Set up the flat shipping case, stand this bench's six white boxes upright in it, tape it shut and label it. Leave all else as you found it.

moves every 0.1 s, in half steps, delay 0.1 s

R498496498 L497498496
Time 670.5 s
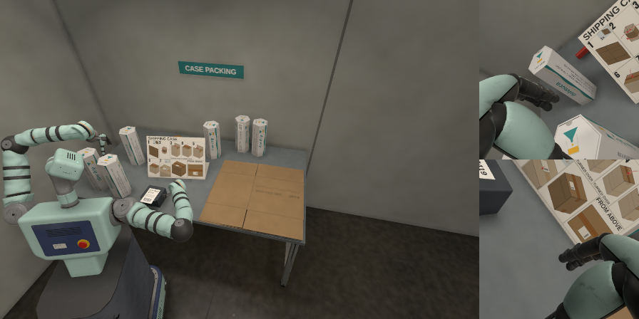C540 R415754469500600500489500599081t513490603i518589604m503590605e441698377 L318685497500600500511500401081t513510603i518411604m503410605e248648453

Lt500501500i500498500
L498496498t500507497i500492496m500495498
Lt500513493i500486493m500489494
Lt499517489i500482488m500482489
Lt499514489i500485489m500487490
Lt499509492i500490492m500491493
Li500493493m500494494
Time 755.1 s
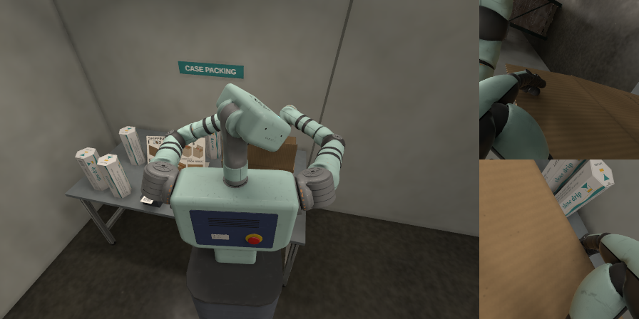C540 R556680503502595469493531595081t512475595i518602596m504603597e593632429 L523651453506596528404498526081t513531588i518390590m506389591e432637445

L511516561492498501500t501500500m497500500
L511526559492498501500
L510534555494498501500m496501501
Rt502502501 L509542547496498503500
L508550541496498503500t500500501m495502501
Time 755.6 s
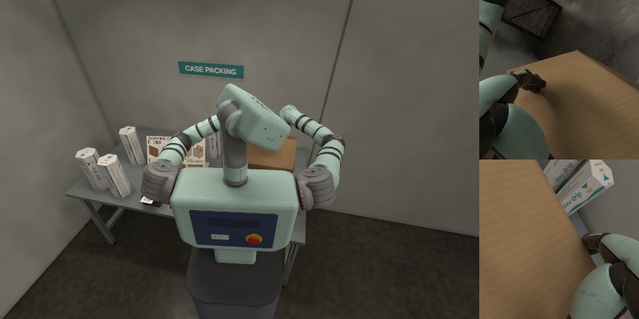C540 R556680503502595469493531595081t512476595i517603596m504603597e593632429 L526659468505598521404499527081t514531588i518390590m506388590e438640445

L506556531t499500500m494502501
Rt503499499i501502498m500503498 L504558524t499500500m494503502
R498496498508500501500t504493495i501508493m500508493 L503552516500498498500t499500500e510540486
R498490498513498502500t504493494i501509492 L499538506497498494500
R498478498521496502500t502494495i500506495 L494508499493498485500m498503502
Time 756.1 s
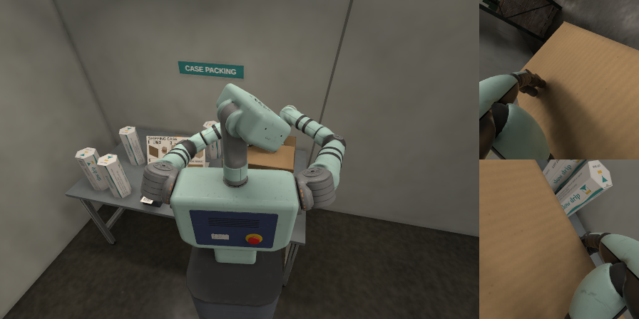C540 R556680503502596473492527596081t515470591i518609591m504609592e594632428 L527672475507598519404502526081t513531588i518390590m500390591e441649442

R496468499531496504500t500496496 L491480494487498476500m502500500
R494462499536494506500i499499501 L490466490483500473500m503499500
R494460499538492505500t498498497 L488460490482502471500m503499499
R494462499538492505500 L488458490482500469500t501500501
R494460499538492505500t497498498 L488460490482500469500
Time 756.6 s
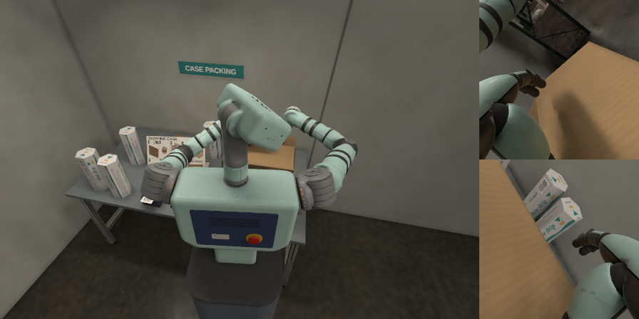C540 R555671504499600503486497599081t515468588i518610590m504611590e604633421 L526664473530595505407529524081t511531589i518390590m503390591e436654440

R494460499538492505500t498498498 L488460490482502469500
R494460501538492505500t497498499 L490460490480502469500t501500500
R494458503536490506500t498499498 L492458487482500471500
R493450507530486507500t498499499 L491452483485500474500
R491434518519478505500e504474501 L491440473491500485500
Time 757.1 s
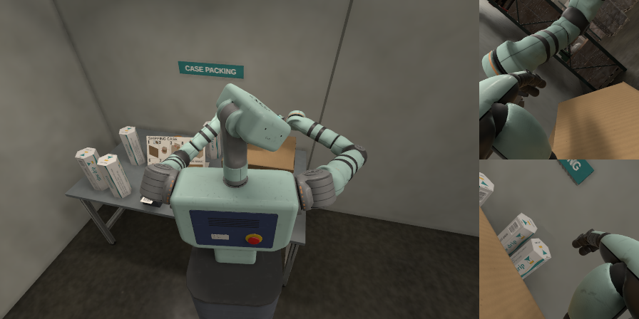C540 R553660506492594533479466592081t513469588i518610590m504611590e610635415 L524652469554584490418555518081t513532589i518390590m503390591e432659438

R493420526509470502500 L486430468t501499500
R506416513504474501500 L463428478498492502500
R522416496505482503500t501500500 L439430491499484508500
R533420482507486503500 L423434500501480514500
R540424472506490501500 L416436506501478516500t499500500
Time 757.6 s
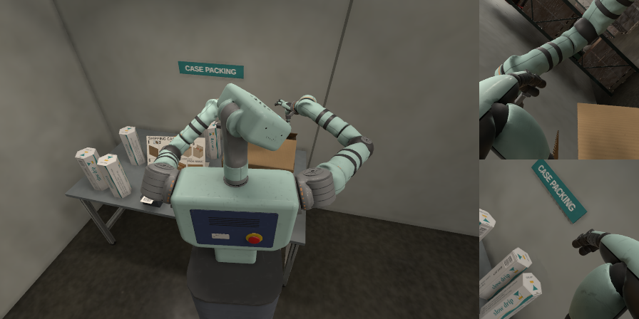C540 R557639509484592536461461583081t513469588i517610590m504611590e613623413 L512634467551586495414551508081t514531589i518390590m503390591e420649440

R542426472504492501500t500500501 L416436507501478516500
R540430476503492504500 L422442506501478514500
R524458485 L452464505499486508500
R507486495
R500498500500500500500
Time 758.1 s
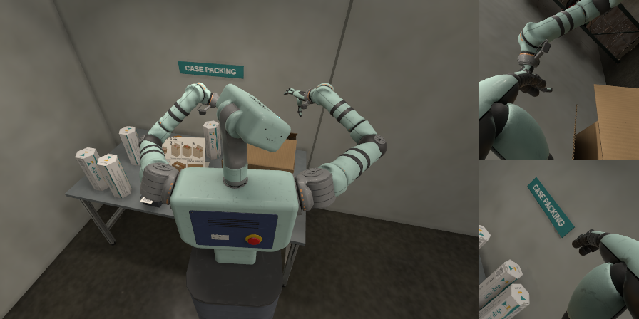C540 R565625504480591537457458580081t513469589i517610590m504611590e617618408 L497623468542591503410543495081t513531589i518390590m503390591e407636439

L500498500
hold
hold
hold
R499496492
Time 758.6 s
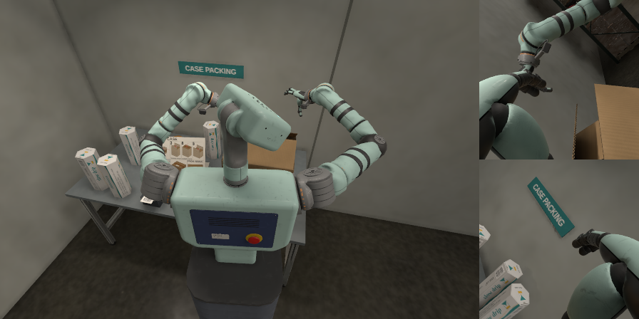C540 R565626504480591537457458580081t512469589i517610590m504611590e617618408 L497623469542591502410542495081t513531589i518390590m503390591e407636439

R499496494 L497498496
hold
L498498498
hold
B500501499
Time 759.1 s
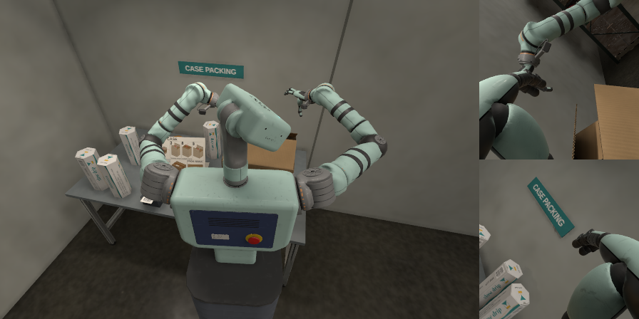C540 R565626504480591537457458580081t512469589i517610590m504611590e617618408 L497623469542591502410542495081t513531589i518390590m503390591e407636439

B498505495
B496510489
B493516483
B491521477
B489526472
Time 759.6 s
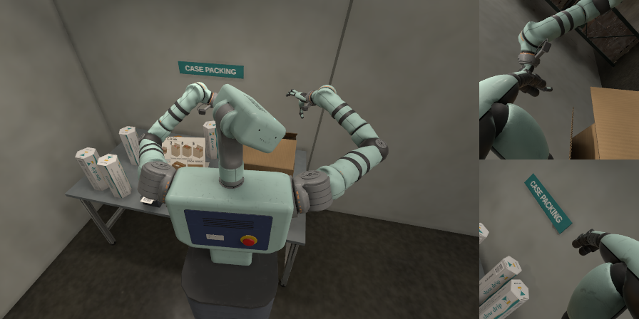C540 R566626498482591538462458582081t512469589i517610590m504611590e613618399 L496623466542591500409542500081t513531589i518390590m503390591e403637441

B487531467
B485536461
B484541456
B482545452
B481549448
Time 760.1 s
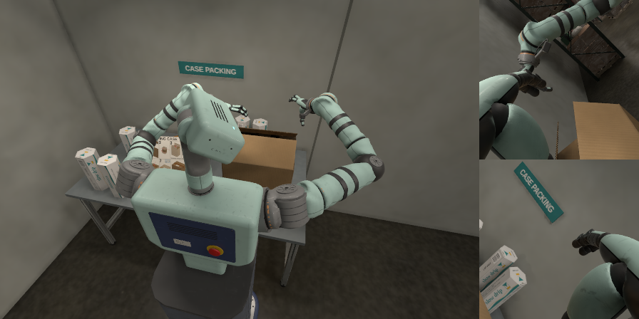C540 R565626479488591540475458587081t512469589i517610590m504611590e596618375 L491623459542591494410542514081t513531589i518390590m503390591e396636448

B480553444
B478557440
B477559438
B476562435
B476564432
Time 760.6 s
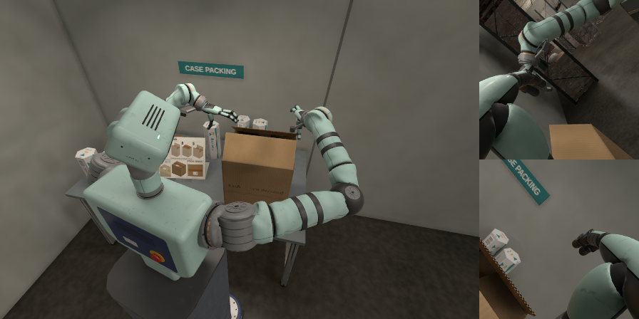C540 R557626452498591542496458591081t512469589i517610590m504611590e563618343 L480623449539591484416542534081t513531589i518390590m503390591e386637461

B476565431
B475567430
B475568429
B475568428
R494496503 B475567429
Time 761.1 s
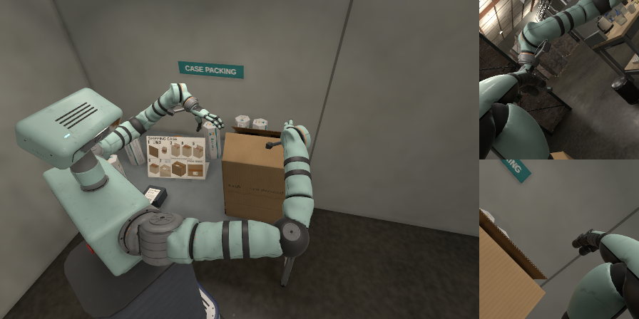C540 R541626424509591541520458588081t512469589i517610590m504611590e518618318 L466623442534591474428542556081t513531589i518390590m503390591e379636478

B475567429
B475566430
B476564432
B477563434
B477561436
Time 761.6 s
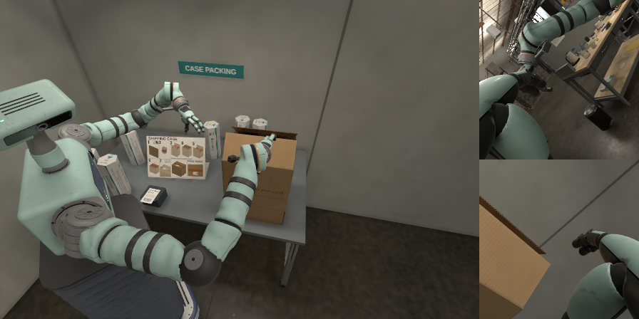C540 R518626401520591537543458580081t512469589i517610590m504611590e468618305 L451623438526591466446542572081t513531589i518390590m503390591e377636497

B478558439
B479554443
B481550447
B482547450
B483542454
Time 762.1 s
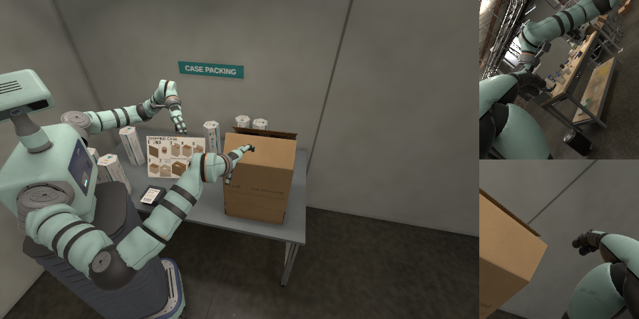C540 R496625388528591532559458569081t512469589i517610590m504611590e426618305 L438623439518590461463543582081t513531589i518390590m503390591e378636512

B485538460
B487533465
B488528470
B490523475
B493518481
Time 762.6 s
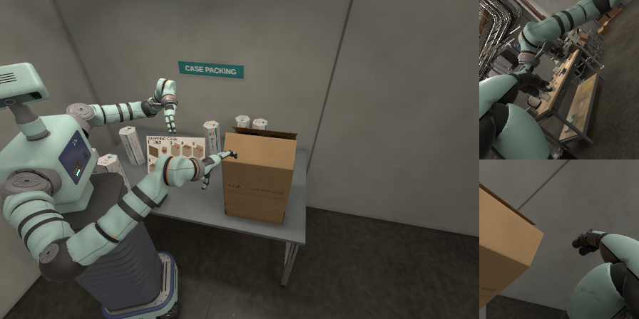C540 R482625383531591528568458561081t512469589i517610590m504611590e402618309 L431623441513590459474543586081t513531589i518390590m503390591e381636520

B495512487
B497507492
hold
hold
hold
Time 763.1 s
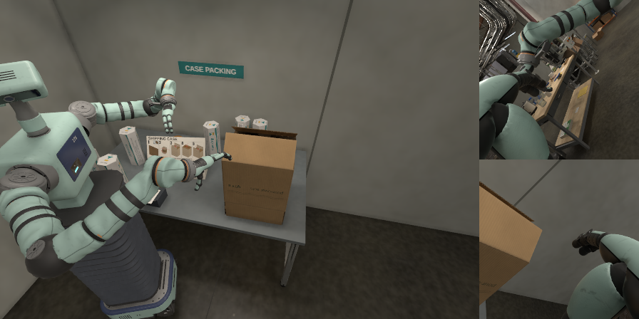C540 R479626382532591527569458559081t512469589i517610590m504611590e396618310 L430623441511590459476543587081t513531589i518390590m503390591e382636522

hold
hold
hold
hold
hold
